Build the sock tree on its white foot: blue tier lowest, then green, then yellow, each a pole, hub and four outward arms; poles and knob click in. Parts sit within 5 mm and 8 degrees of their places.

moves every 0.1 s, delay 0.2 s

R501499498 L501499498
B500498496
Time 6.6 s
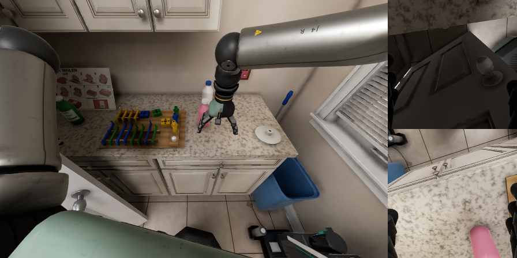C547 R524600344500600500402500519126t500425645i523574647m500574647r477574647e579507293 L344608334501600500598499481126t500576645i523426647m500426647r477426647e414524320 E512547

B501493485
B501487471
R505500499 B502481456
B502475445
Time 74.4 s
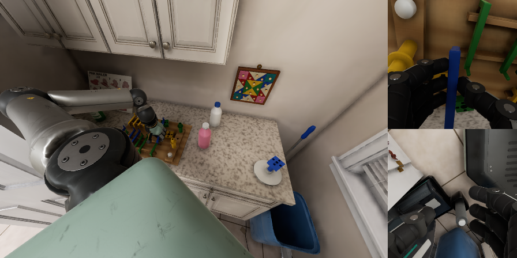C548 R561778176500600500428500570040t500470645i523528646m500528646r477528646e582632176 L451651371502596527401497516006t500512645i523488646m500489646r477489646e388556320 E545548

L548476495501498491500
L548475494499498491500
L546474492498499491500
L546473490498498491500
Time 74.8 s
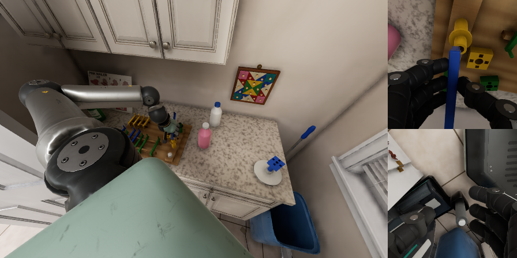C548 R561778176500600500428500570040t500470645i523528646m500528646r477528646e582632176 L473641370511592537401507512006t500512645i523488646m500489646r477489646e395556329 E545548

L545473489498498492500
L545473488497498492500
L545473487496497491500
Re500501500 L545472485496497491500e531488521
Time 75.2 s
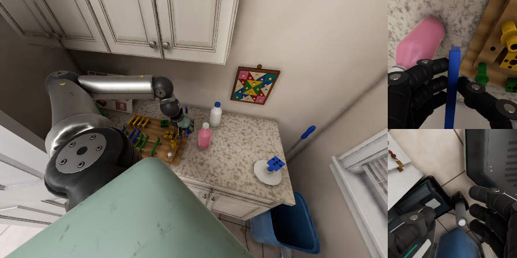C548 R561778176500600500428500570040t500470645i523528646m500528646r477528646e582632176 L493629367522591535402520509006t500512645i523488646m500489646r477489646e405554340 E545548

L544473484496497492500e534485520
L544472484496496492500
L545474484495495492500
L545476485494495493500
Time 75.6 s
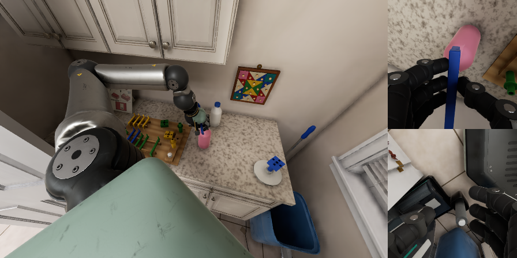C548 R561778176500600500428500570040t500470645i523528646m500528646r477528646e581632175 L512618361531590531405532503006t500512645i523488646m500489646r477489646e419549349 E545548

L547478486494494493500e540477512
L548480487494494493500e540477509
L549481488494493492500e541483507
L549485488494493493500e542489506
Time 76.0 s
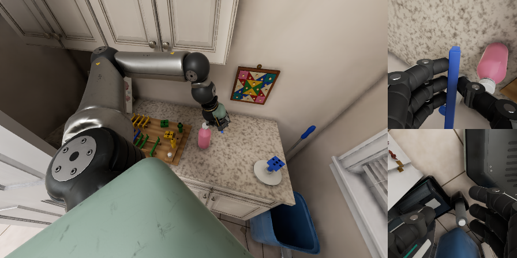C548 R561778176500600500428500570040t500470645i523528646m500528646r477528646e581632175 L533608355539588526410542492006t500512645i523488646m500489646r477489646e436542356 E545548

L550488490494492494500e545490504
L551491491493492495500
L551493491492492497500
L551496492492492499500
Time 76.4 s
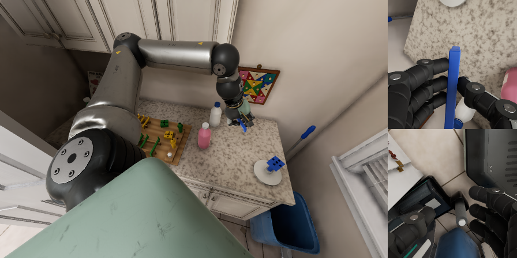C548 R561778176500600500428499570040t500470645i523528646m500528646r477528646e581632175 L555601350544587522416549477006t500512645i523488646m500489646r477489646e455535359 E545548

L550501493493493500500
L548505494493493501500e549499490
L542515495492494505500e550503487
L536526497492496508500e551508484
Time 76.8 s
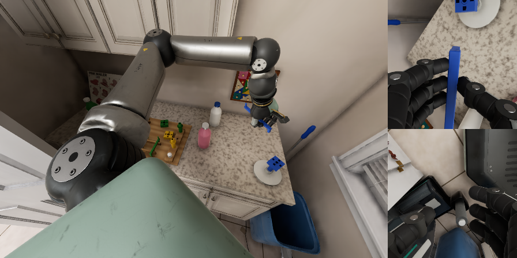C548 R561778176500600500428499570040t500470645i523528646m500528646r477528646e581632175 L578600347543588517420546462006t500512645i523488646m500489646r477489646e477534358 E545548

L529538498491497511500e552514481
L522545498491498513500e552513476
L515550499492499513500e549513473
L510550500494500512500
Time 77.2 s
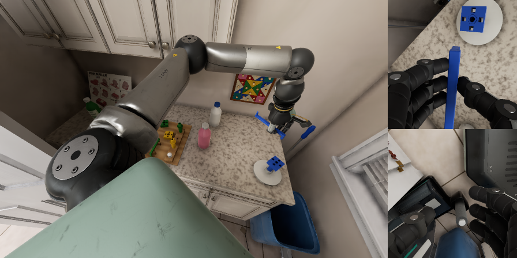C548 R561778176500600500428499570040t500470645i523528646m500528646r477528646e581632175 L594611345531595508419531451006t500512645i523488646m500489646r477489646e499537351 E545548

L505547501496500509500
L502542501497500506500
L499532501
L498520500
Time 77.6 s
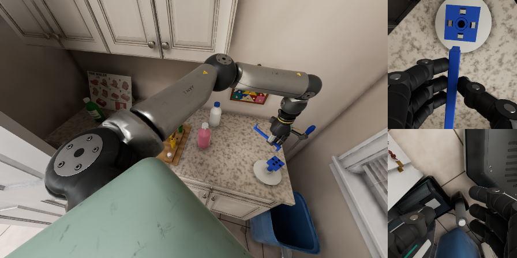C548 R560778176499600500428499570040t500470645i523528646m500528646r477528646e580632175 L600633345513599497415510448006t500512645i523488646m500489646r477489646e518545340 E545548

L497509500
L498502500t500476487i500515493m500514494
hold
hold
